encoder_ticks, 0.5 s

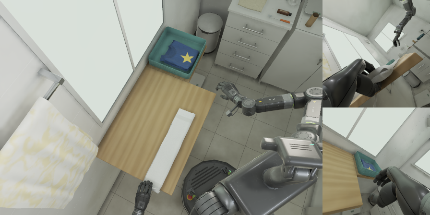R joints 47 60 -80 121 -11 -60 90, 473 -226 151, 47 1 -88, 88 1 47, 32, tips 15 23 124, 21 70 125, 4 70 125, -13 70 122, -27 73 109. L joints -15 23 36 57 123 -98 -124, 249 394 7, 63 -58 -52, -29 44 -85, 16, tips 16 -34 123, 21 -64 125, 4 -67 125, -13 -63 121, -28 -65 109. Torso joints 390. Base. Camera 87 341 1405, 36 -16 -92, -51 -86 -4
2580,2733,1134,3430,1920,1370,3077,32,15,23,124,21,70,125,4,70,125,-13,70,122,-27,73,109,1874,2309,2457,2699,3452,930,635,16,16,-34,123,21,-64,125,4,-67,125,-13,-63,121,-28,-65,109,390,0,0,2048

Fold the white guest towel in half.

2581,2734,1134,3430,1921,1370,3077,32,15,23,124,21,70,125,4,70,125,-13,70,122,-27,72,109,1863,2316,2447,2710,3470,939,638,0,17,-45,120,21,-56,123,4,-62,124,-13,-60,121,-28,-61,109,389,0,0,2048
